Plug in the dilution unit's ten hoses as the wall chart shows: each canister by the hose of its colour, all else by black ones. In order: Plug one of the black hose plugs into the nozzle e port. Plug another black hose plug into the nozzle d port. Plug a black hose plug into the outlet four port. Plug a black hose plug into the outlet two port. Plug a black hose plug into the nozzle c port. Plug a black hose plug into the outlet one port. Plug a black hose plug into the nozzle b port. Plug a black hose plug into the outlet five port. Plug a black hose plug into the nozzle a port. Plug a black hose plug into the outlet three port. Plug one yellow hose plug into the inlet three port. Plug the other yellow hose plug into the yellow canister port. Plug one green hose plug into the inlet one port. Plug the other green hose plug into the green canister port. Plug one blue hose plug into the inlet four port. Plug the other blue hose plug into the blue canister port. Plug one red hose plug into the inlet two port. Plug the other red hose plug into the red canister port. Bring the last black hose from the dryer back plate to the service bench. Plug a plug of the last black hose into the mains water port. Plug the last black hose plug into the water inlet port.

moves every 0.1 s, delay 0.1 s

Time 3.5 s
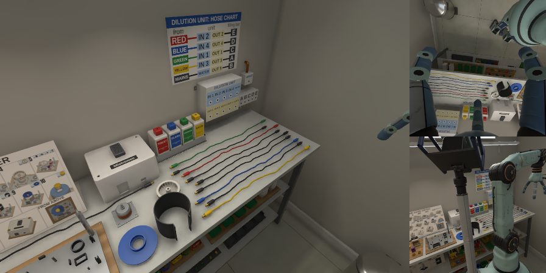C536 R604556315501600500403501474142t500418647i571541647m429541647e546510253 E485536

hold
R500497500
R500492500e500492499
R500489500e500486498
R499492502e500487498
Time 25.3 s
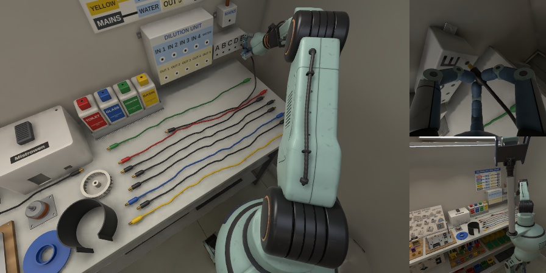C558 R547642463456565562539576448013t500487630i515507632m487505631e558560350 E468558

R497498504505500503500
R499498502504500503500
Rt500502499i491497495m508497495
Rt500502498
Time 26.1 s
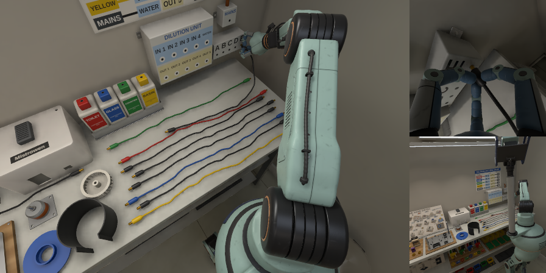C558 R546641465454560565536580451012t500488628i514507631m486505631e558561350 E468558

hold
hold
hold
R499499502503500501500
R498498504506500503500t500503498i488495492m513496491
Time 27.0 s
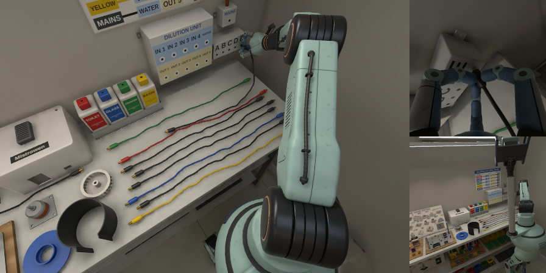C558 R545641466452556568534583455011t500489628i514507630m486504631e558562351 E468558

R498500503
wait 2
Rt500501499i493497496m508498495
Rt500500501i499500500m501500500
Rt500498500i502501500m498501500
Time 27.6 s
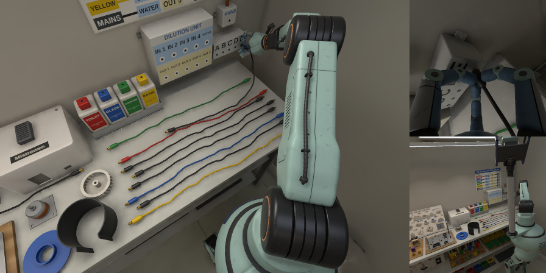C558 R545641467452556568534583456011t500489627i514507630m486504631e558563351 E468558

Rt500497500m498501500
Rt500497500i502501500
Ri501500500m498501500
R501500498503500503500t500498501i499500500
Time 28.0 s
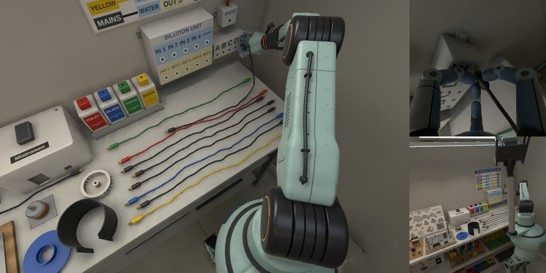C558 R545641467452556568534583456015t500488627i515508630m484505631e558563351 E468558

R502501495509501507500t500498501i499500500
R504503493513502509500t500497502i500500501m500502501
R506503493514502509500t500497502i500501501
R506503493514502510500t500498502
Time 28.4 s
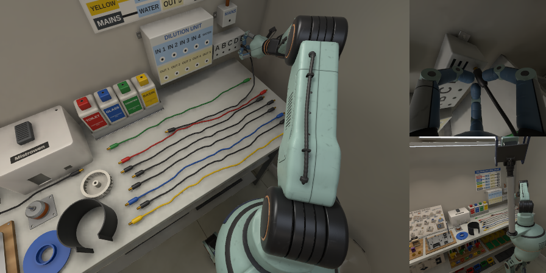C558 R545641466449544574526590465018t500485628i516508631m483506631e560563351 E468558

R505503493514502510500t500498502i501501501m500502500
R504502493514502510500t500498502
R504502493515502510500t500498502i501501501m500502500
R504502495511502508500
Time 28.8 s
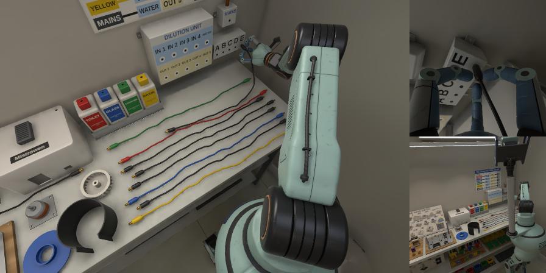C558 R548641463447519582511598484021t500482631i516509632m483508632e563568352 E468558

R502502497505501504500
hold
hold
hold
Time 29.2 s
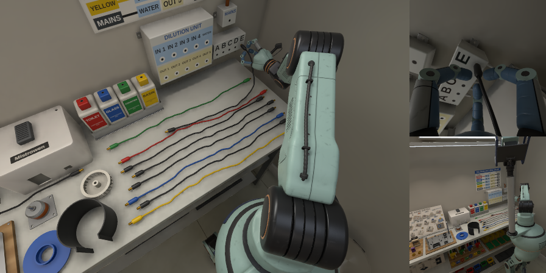C558 R549641461447507585504600494022t500481632i516509632m484510632e564572353 E468558

Rt500505500i496498500m504498500
hold
Ri496498500
Rt500504500i496497500m504498500
Rt500504500i496497500m504498500
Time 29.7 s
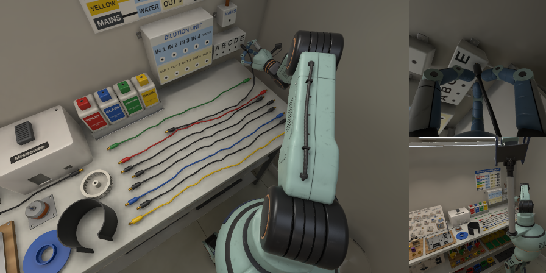C558 R549641461447507585504600494014t500486632i513508633m487508632e564572353 E468558

Ri496497500m504498500
Rt500504500i496498500m504497500
Rt500504500i495498500m504497500
Rt500504501i495498500m505497500
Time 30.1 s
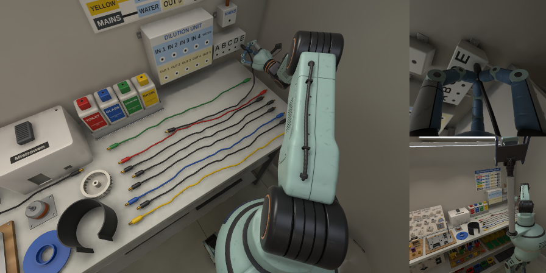C558 R549641461447507585504600494006t500490632i510505633m490506633e564572353 E468558

Rt500504500i494498499m501500499
R499500502t500505500i498500499m501500499
R497500504t500505499i498500498
R496500506t500505500
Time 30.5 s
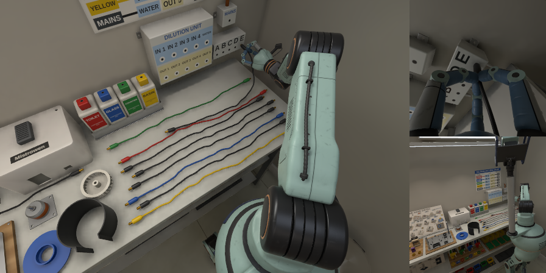C558 R549641461447507585504600494002t500494633i508504634m489505634e564572353 E468558

R495500508t500501499i495497497m504498498
R494500509t500503497i491494494m508495495
R493500510t500506495i487492491m512492492
R491500512i487492491m512492492
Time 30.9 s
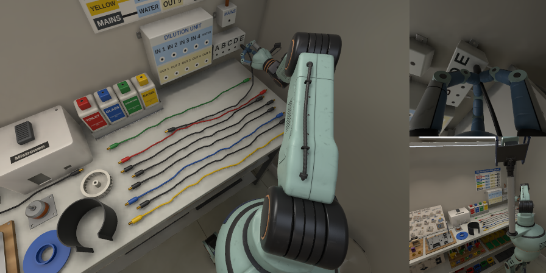C558 R548641463447507585504600494001t500496631i509505633m490506632e563573354 E468558

R490500513m511493493
R488500514
R487500515
R487501515
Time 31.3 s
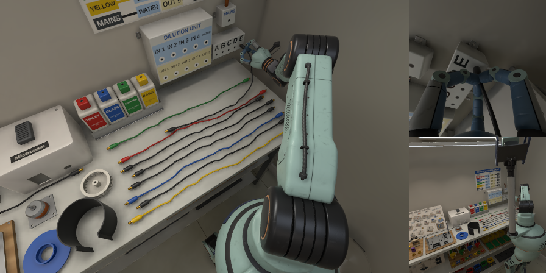C558 R547641465448507585504600494000t500496630i508505631m491506631e562575355 E468558

R490502512
hold
hold
R495501506t500505498i489494494m509494495
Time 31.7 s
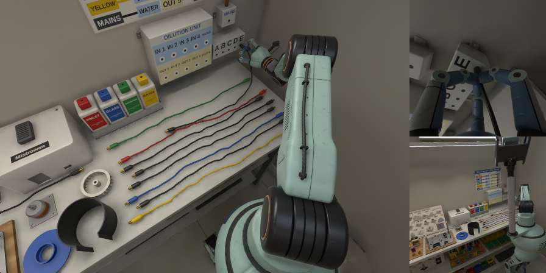C558 R547641466448507585504600494000t500496630i508504631m491506630e562575355 E468558

R500500500t500496501i497499499m502498499
R502500499t500486503i507504501m494503501
R501500499t500483503i510507501m491505501
R501500497t500485502i512508502m490506503
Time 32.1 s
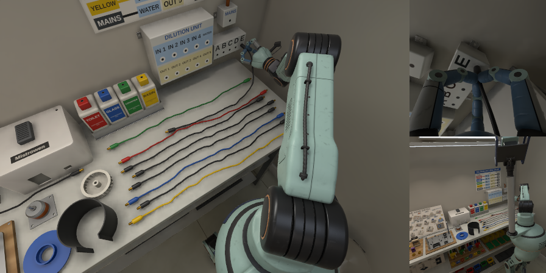C558 R548641464447507585504600494008t500488632i510505631m488506631e563573353 E468558

R503500496t500493500i507505501m493505502
R503498495m497502501
R503495494m500501500
R506487487i499500500m501499500
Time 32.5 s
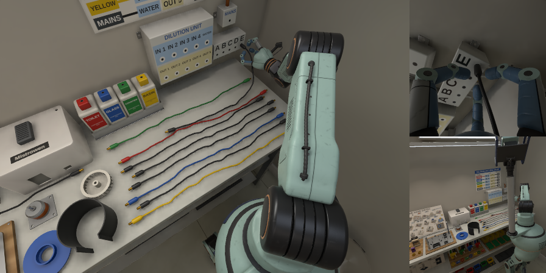C558 R549640462447507585504600494029t500478633i519511633m480511633e564572353 E468558

R509480480500500501500
R508482478496504507500
R506490480491508513500
R502496485489511518500
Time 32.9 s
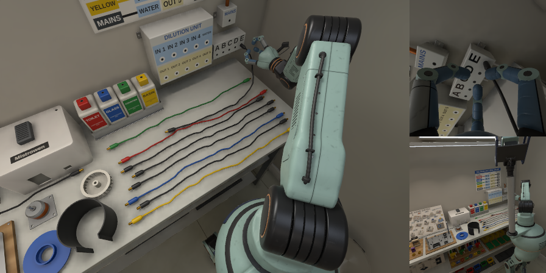C558 R553633454451507587497599490028t500478633i519511633m481510633e565562349 E468558

R501498488488513522500
R500500490488514523500
R499500490488514523500
R499501490489514522500
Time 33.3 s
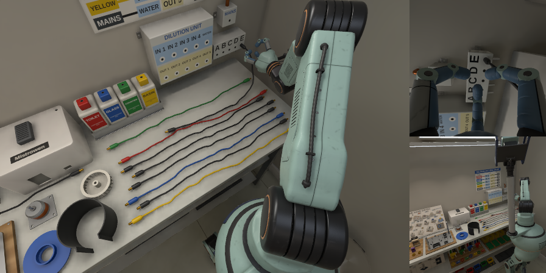C558 R554633448466510594461589477027t500478633i518511633m481510633e560554346 E468558

R499501490490515523500
R499502490491515523500
R499503490491516524500
R499503490492516523500
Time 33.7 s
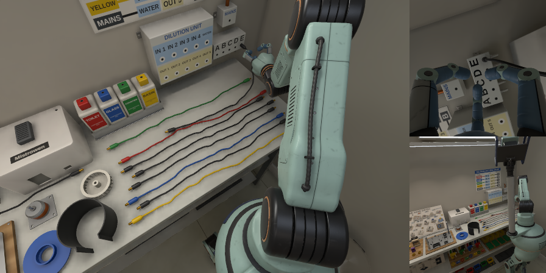C558 R554634444483515597428565477027t500478633i518511633m481510633e554548344 E468558

R498503490494516524500
R499504490495516524500
R499503491495516523500
R498503490496517524500
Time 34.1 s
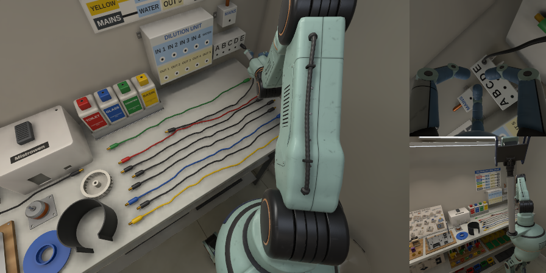C558 R554635439500521598406532493027t500478633i518511633m481510633e548544342 E468558

R498504490498517524500
R499504491499517523500
R499504491499517523500
R499503490500518523500
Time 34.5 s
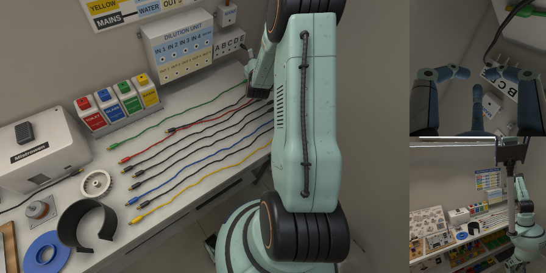C558 R554637435516527595402496518027t500478633i518511633m481510633e541541340 E468558

R499503490501518523500
R498504491502518523500
R499504491503518523500
R499503491503518522500
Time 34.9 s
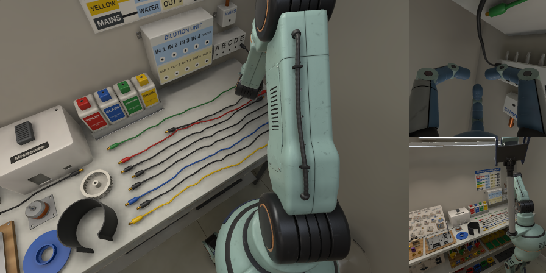C558 R554639431530534589418462542027t500478633i518511633m481510633e535539339 E468558

R499503491504518522500
R499503491505519522500
R499504491505519522500
R499503492506519521500
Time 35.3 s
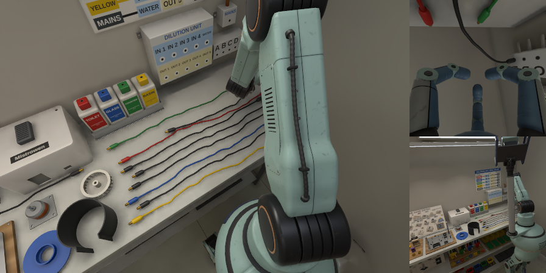C558 R554641426541540582450435557027t500478633i518511633m481510633e531537337 E468558

R500503492507519521500
R499503492507519521500
R499503492507519520500
R500503492507519520500
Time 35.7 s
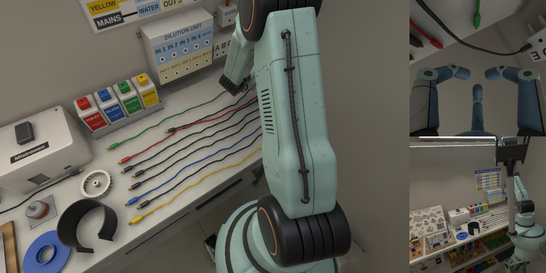C558 R554642422549547573492419558027t500478633i518511633m481510633e528536336 E468558

R500503492508520520500
R499503492509521519500
R499503492509520519500
R500503492509520519500
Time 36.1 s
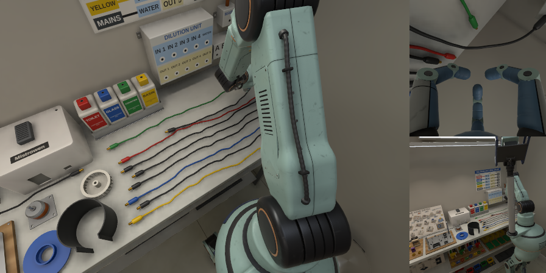C558 R554644418555554564533416543027t500478633i518511633m481510633e526536335 E468558

R500503492508521519500
R500503493508521518500
R500503493509520517500
R500502496505512510500
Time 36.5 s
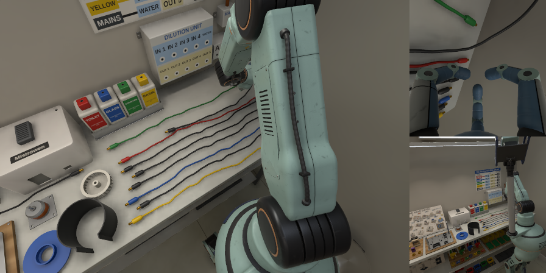C558 R554645415557562554566426516027t500478633i518511633m481510633e526534333 E468558

hold
R500500500
R500500500500500500500
hold
R500500500501501501500
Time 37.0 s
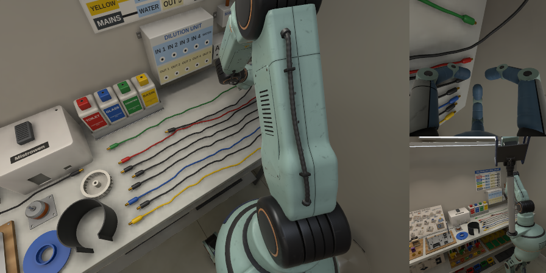C558 R554646414557564552571430509027t500478633i518511633m481510633e526534333 E468558

R500502497504509507500
R500503494508518514500
R501503493509522517500
R501504493509523517500
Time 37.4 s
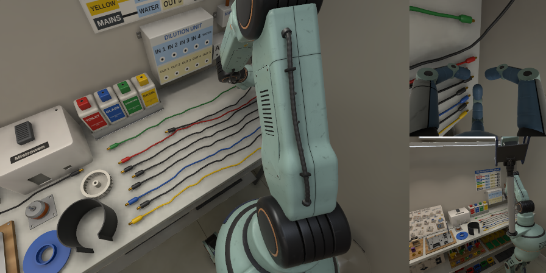C558 R554647412556569546581444485027t500478633i518511633m481510633e527533333 E468558

R501505494509522516500
R501505494509523516500
R501505494509523516500
R500506495509523515500
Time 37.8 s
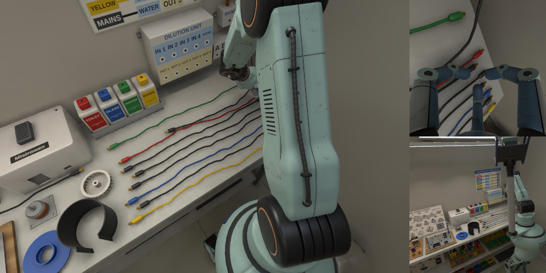C558 R554649409553576538582466454027t500478633i518511633m481510633e528533333 E468558

R501506495508524515500
R501507495508524515500
R502507496508524514500
R502507497508524513500
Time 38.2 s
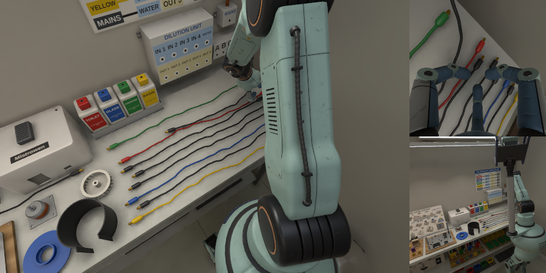C558 R554652407547583530564491424027t500478633i518511633m481510633e530533333 E468558

R501507498508525513500
R502507498508525513500
R502507498508525513500
R502508499507524512500
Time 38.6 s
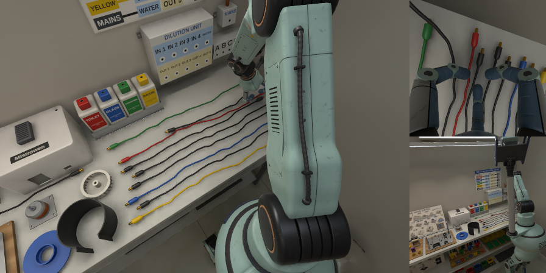C558 R555656405539589523525514404027t500478633i518511633m481510633e533534334 E468558

R503512500505517509500
R503515500503509505500
R502510500501504502500
hold
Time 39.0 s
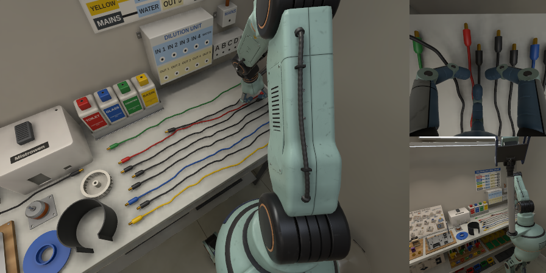C558 R556661405535591522507521402027t500478633i518511633m481510633e535536336 E468558

hold
hold
R507502508500499500500
R513506515500498500500
R513511514500498500500
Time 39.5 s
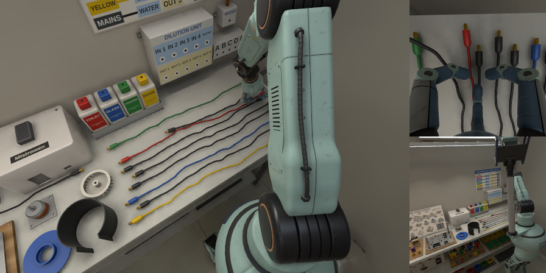C558 R557661407535591522507521402027t500478633i518511633m481510633e536537338 E468558

R509513510500498500500
R505513505
R501512502
R499507503
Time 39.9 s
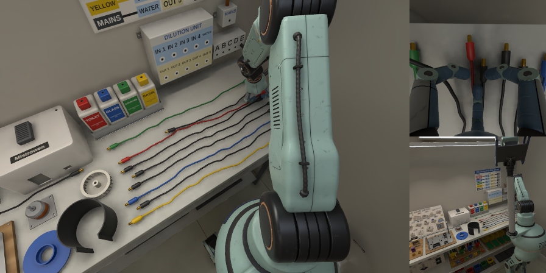C558 R561667411534591522509520402027t500478633i518511633m481510633e538543342 E468558

R497502505
R494501509m499500500
R491501514
R490501516
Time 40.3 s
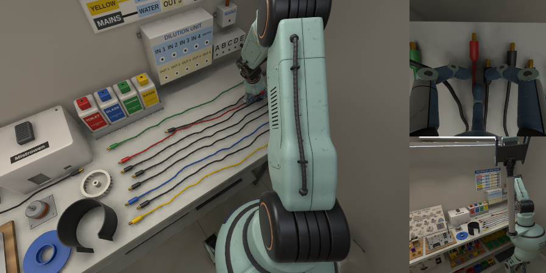C558 R560668413534592522509520402027t500478633i518511633m483511632e538545343 E468558

R490501516t500501500m497500501
R489501516
R490501516
R494499510
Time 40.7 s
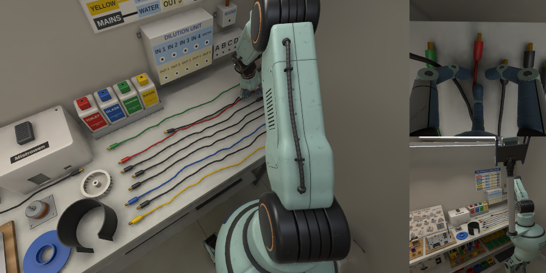C558 R556668420534592522509520402026t500479633i518511633m483511632e536549346 E468558

R499495502m497499501
R503489497
R508485493m499500500
R517489484m501500500
